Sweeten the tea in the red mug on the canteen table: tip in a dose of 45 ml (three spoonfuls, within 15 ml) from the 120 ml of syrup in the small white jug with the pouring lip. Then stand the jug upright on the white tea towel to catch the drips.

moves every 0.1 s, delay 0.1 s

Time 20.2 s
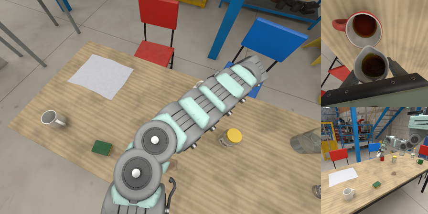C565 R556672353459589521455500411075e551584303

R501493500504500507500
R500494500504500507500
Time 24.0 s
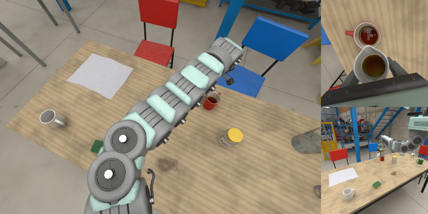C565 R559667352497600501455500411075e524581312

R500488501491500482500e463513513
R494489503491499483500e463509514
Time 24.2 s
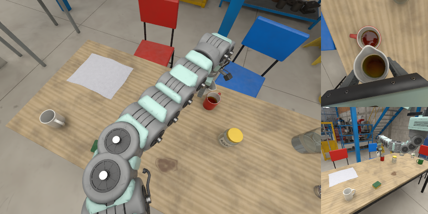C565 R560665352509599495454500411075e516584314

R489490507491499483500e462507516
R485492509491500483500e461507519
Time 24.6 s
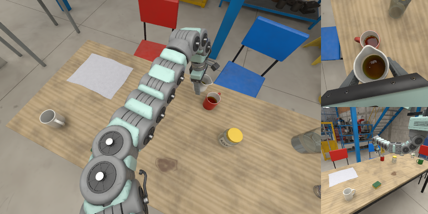C565 R556662354530594484455499411075e505586319

R486494507495500490500e477498512
R493496504497500494500e488498507
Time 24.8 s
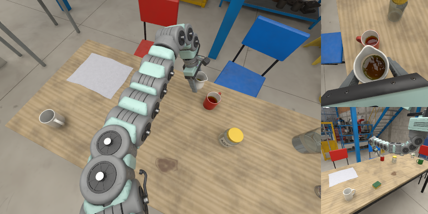C565 R551659356541589479455500411075e495586324

Re496498502
hold
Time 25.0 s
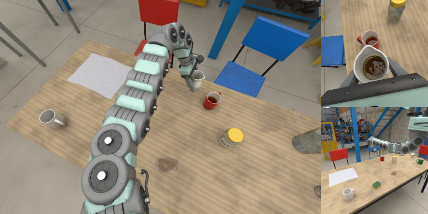C565 R550659357544587477455500411075e494587324

hold
hold
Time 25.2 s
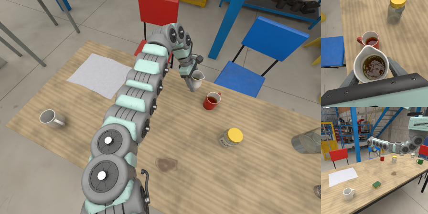C565 R550659357544587477455500411075e494586325

hold
hold
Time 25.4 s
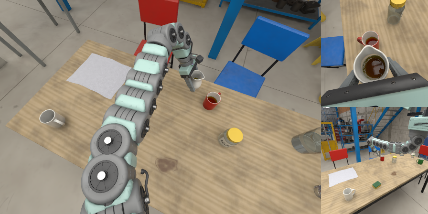C565 R550659357544587477455500411075e494586325

hold
hold
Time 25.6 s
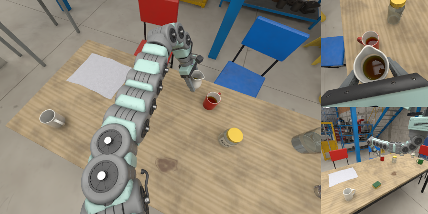C565 R550659357544587477455500411075e494586325

hold
hold
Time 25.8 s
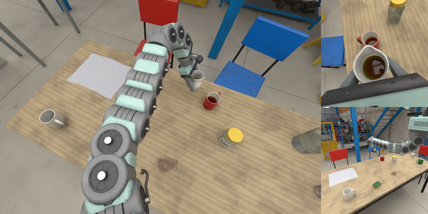C565 R550659357544587478455500411075e494586325

hold
hold
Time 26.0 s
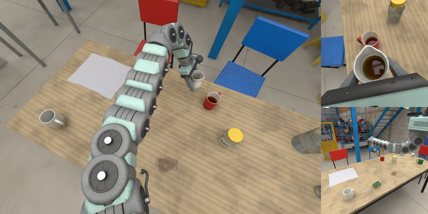C565 R550659357544587478455500411075e494586325

hold
hold
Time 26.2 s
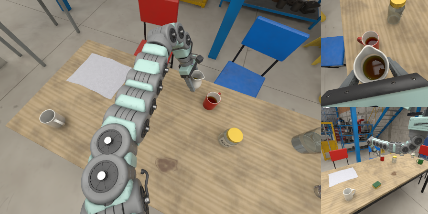C565 R550659357544587478455500411075e494586325

hold
hold
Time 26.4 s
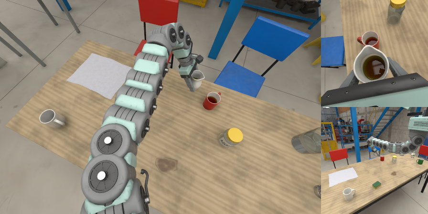C565 R550659357544587478455500411075e494586325

hold
hold
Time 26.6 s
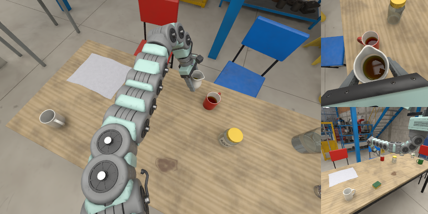C565 R550659357544587478455500411075e494586325

hold
hold
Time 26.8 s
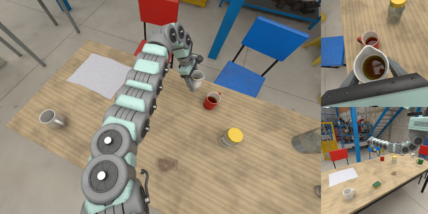C565 R550659357544587478455500411075e494586325

hold
hold
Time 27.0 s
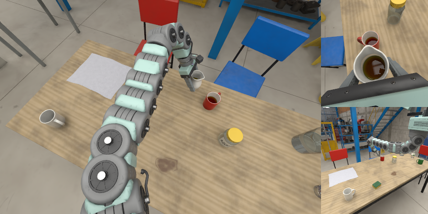C565 R550659357544587478455500411075e494586325

hold
hold
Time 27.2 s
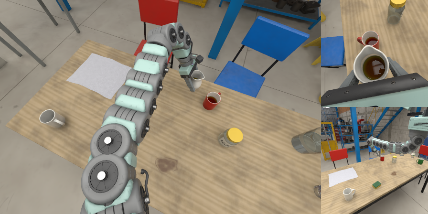C565 R550659357544587478455500411075e494586325

hold
hold
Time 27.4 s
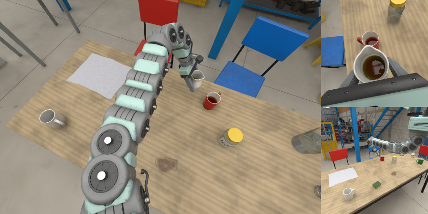C565 R550659357544587478455500411075e494586325

hold
hold
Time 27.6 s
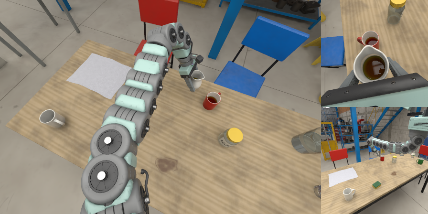C565 R550659357544587478455500411075e494586325

hold
hold
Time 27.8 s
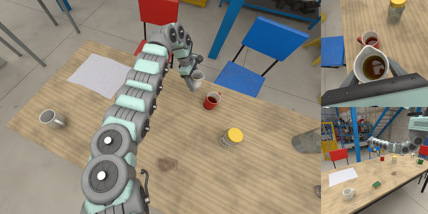C565 R550659357544587478455500411075e494586325

hold
hold
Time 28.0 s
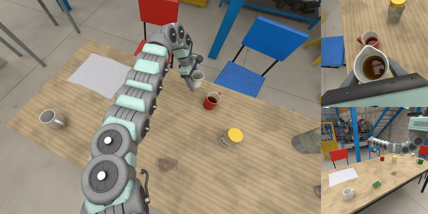C565 R550659357544587478455500411075e494586325

hold
hold
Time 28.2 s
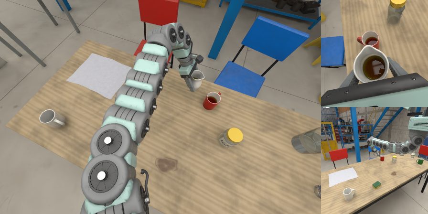C565 R550659357544587478455500411075e494586325

hold
hold
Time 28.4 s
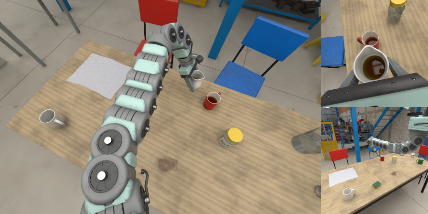C565 R550659357544587478455500411075e494586325

hold
hold
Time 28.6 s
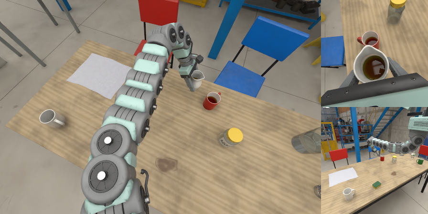C565 R550659357544587478455500411075e494586325

B500503503
B500512511
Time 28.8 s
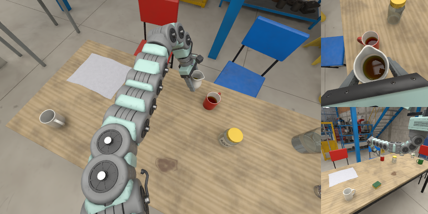C565 R550659357544587478455500411075e494586325

B501524523
B501536536
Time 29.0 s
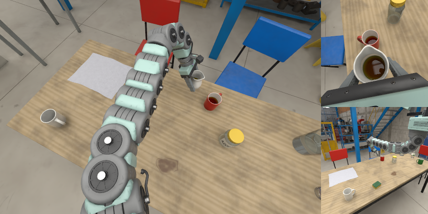C565 R551659356544587477455500411075e494586325

B498547546
B496555553
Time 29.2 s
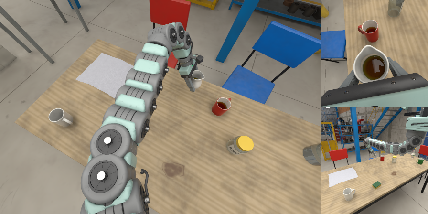C565 R550659357544587478455500411075e494586325

B497560558
B500563561
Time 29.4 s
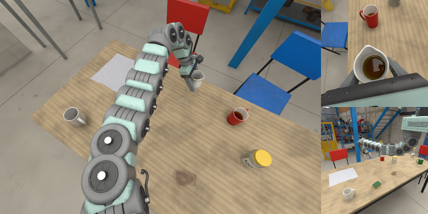C565 R550659357544587478455500411075e494586325

B502563560
B502559557
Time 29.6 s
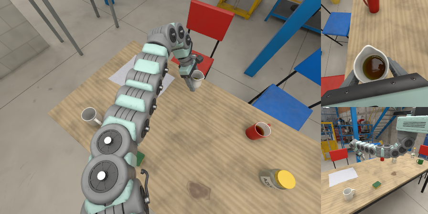C565 R550659357544587478455500411075e494586325

B501553552
B501545544
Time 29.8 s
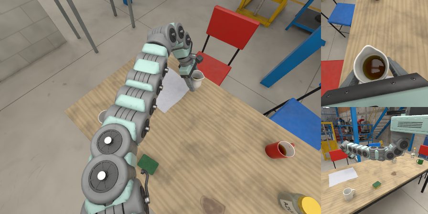C565 R550659357544587478455500411075e489586326

B501535534
B501523523
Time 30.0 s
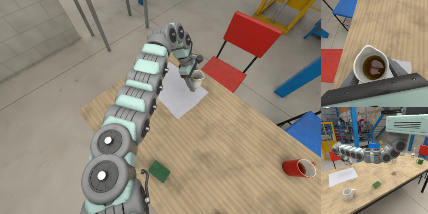C565 R550659357544587478455500411075e491586326

B501510510
hold
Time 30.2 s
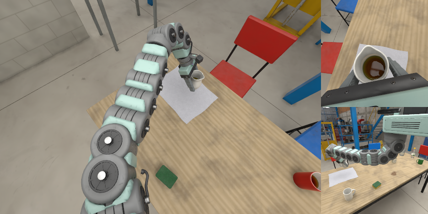C565 R550659357544587477455500411075e494586324

hold
hold
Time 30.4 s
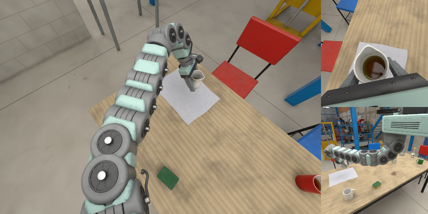C565 R550659357544587477455500411075e494586325

hold
hold
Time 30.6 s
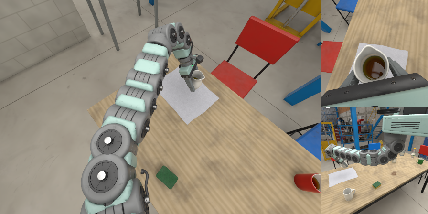C565 R550659357544587478455500411075e494586325

hold
R498499504500496500500e495490501
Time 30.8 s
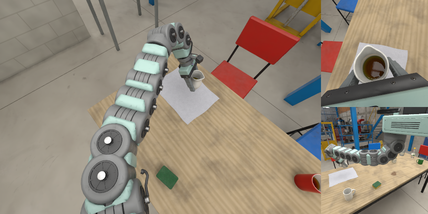C565 R550659357544587478455500411075e494586325

R495499508500491500500
R490498513500487500500
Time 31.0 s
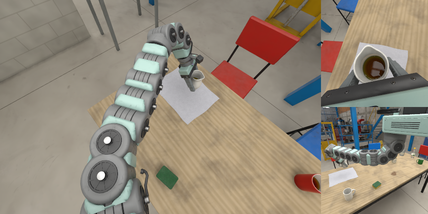C565 R550659357545587478457500410075e494585325

R489497515501484500500
R488499517501482500500
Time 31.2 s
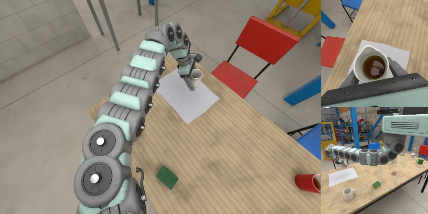C565 R548659360547587482465500406075e491583324

R488504515500482500500
R488512516500482500500
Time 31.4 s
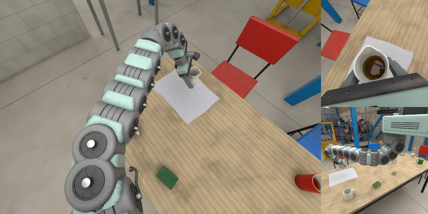C565 R545659364549587490480500402075e487580322

R488521516500483500500
R491533510500488500500
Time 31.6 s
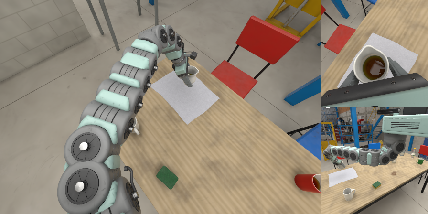C565 R543663367550587496493500400075e485581322

R495540506500494501500
R499544502501497501500
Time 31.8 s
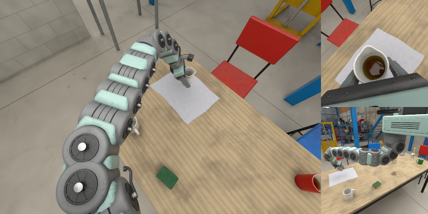C565 R541668369550586499500500400075e485583322

R501542501e507526502
R500535498e505523501
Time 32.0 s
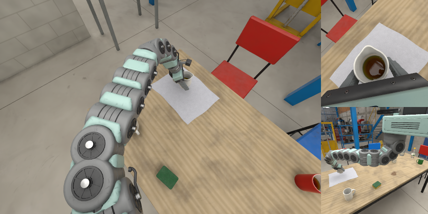C565 R541679370550587501502500400075e486592323

R500525500e504517501
R499516501
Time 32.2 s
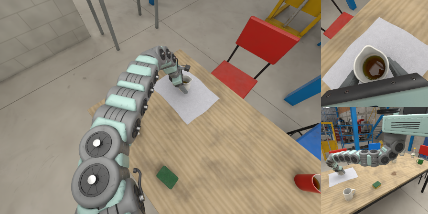C565 R541687370550587501502500400075e487597323

R500511499
R500505499
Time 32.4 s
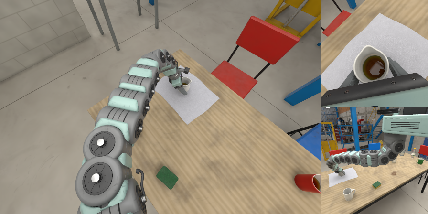C565 R541689370550587501502500400075e487598323

hold
hold
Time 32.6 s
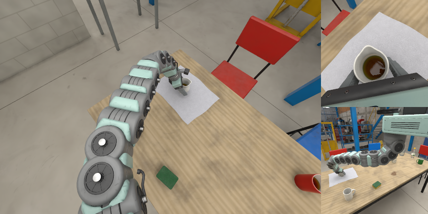C565 R541690370550587501502500400075e487599323

hold
R500502500500500500535
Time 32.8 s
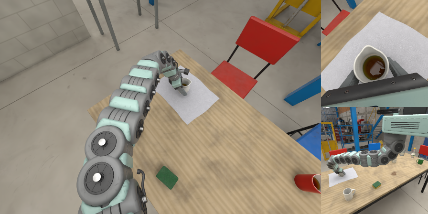C565 R541690370550587501502500400075e487599323

hold
hold
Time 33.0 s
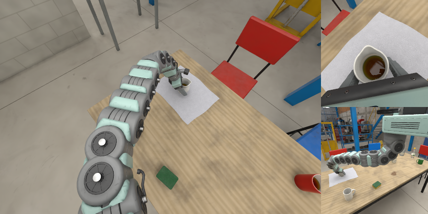C565 R541690370550587501502500400075e487599323

hold
R500501499
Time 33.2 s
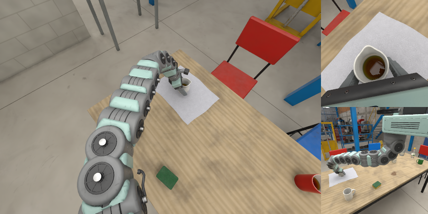C565 R541690370550587501502500400082e487599323

hold
hold
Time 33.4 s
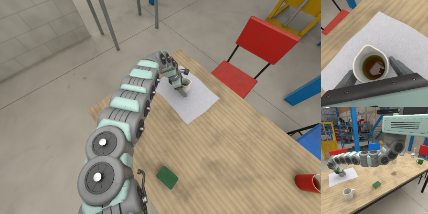C565 R541690369550587501502500400100e487599323

hold
hold
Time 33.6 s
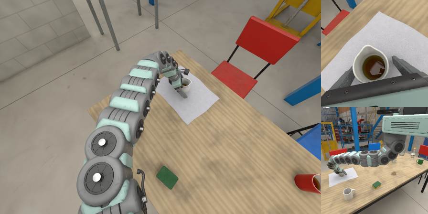C565 R541690369550587502502500400110e487599323

hold
R497496500
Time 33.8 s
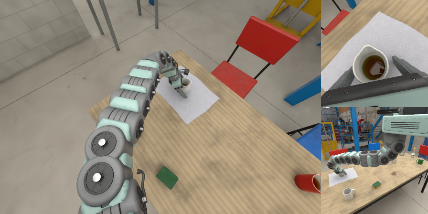C565 R541690369550587501502500400110e487599323

R493489499499501500500
R488479500
